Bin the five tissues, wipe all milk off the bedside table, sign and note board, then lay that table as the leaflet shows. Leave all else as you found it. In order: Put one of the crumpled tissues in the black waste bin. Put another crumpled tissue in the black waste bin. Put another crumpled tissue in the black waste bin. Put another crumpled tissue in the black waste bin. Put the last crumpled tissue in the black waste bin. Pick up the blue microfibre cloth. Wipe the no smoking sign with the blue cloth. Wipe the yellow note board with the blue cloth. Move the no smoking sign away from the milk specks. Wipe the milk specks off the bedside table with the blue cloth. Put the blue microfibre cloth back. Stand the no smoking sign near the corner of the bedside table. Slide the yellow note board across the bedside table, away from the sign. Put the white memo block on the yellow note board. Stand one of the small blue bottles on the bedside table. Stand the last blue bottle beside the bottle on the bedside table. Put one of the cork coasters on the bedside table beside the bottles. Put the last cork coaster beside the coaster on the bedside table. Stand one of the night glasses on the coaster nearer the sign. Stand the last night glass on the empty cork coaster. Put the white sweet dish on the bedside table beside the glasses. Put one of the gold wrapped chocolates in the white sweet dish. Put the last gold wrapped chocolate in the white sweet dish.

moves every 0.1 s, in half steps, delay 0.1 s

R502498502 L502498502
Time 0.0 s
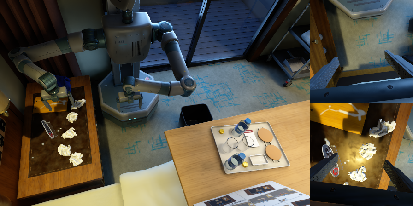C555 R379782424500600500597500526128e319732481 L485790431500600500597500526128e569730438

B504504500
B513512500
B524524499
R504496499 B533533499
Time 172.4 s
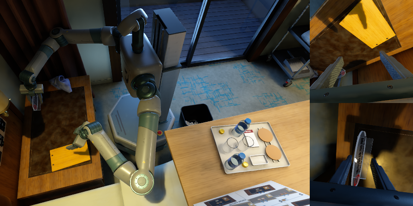C555 R319816452484599495595517525062e365732531 L407772370442580513478500402102e505725301

L500350533499480494500
L500350535499478494510
L502350537499476494500
R500500500500500502500 L503350539499474494508e389394529
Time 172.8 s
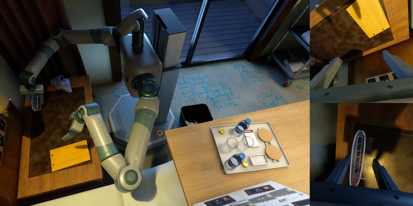C555 R319816452484599495595517525062e364732531 L407747376443582505491500400120e488712303

L505350541499472494500e396380536
L508352544501468492500
L513354551501464492500
L517360556502460490500
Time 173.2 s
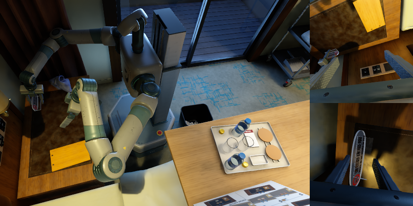C555 R319816452483599496595517525063e364732531 L409721383447585495510500400127e471690311

L524376561502454488500e430346587
L529400564502450488500e464334589
L529432556502454490500e494352580
L525458543501464492500e509388563
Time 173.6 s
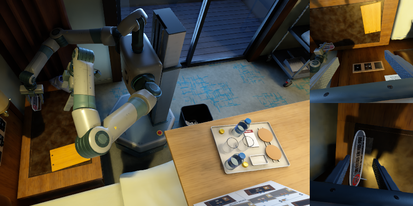C555 R319816452484599496595517525063e364732531 L413703393456588482537499407127e463663326

L516480525e510438536
L508492512502490498500
L504498503
hold
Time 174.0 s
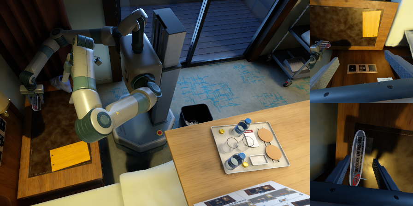C555 R319816452484599496595517525063e364732531 L415700396460589479546499411127e465654331

hold
hold
hold
hold
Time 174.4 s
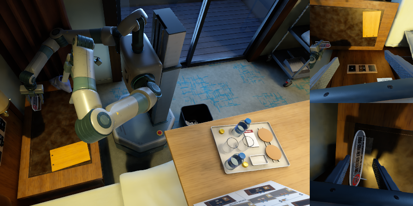C555 R319816452484599496595517525063e364732531 L415700396460589479545499411127e465655330

L502500502
hold
hold
hold
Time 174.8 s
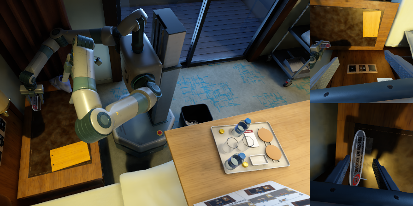C555 R319816452484599496595517525063e364732531 L415701396460589479545499411127e465655330

R506476501
R509450504500500502503
R513416504e495454517
R519396505498502500507e495444519
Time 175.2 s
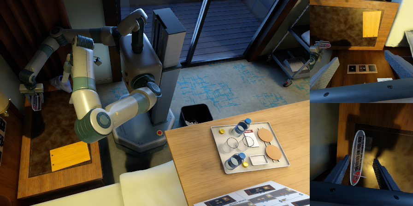C555 R319812452483598495595518525066e364730532 L415701396460589479545499411127e465655330

R532386506496506497500e496440524
R548382504493514495515
R566380504487522494500
R581376504481532491514
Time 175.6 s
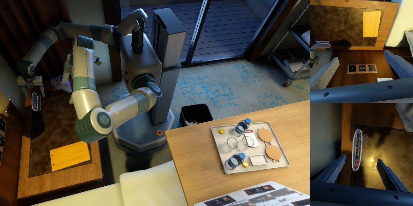C555 R327790453484598492597517518088e364718539 L415701396460589479545499411127e465655330

R591372502477536490500
R595370501477540490514e510450548 Le496504499
R595370501477540492500e511448543
R593370500477540492513e513444543
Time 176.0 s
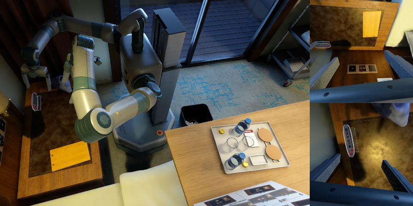C555 R342768453485597482599514494116e366710548 L415701396460589479545499411127e464655330

R593370500475540493500
R593370500474540495500
R593370500474538497500
R593370502476538500500 L502498500
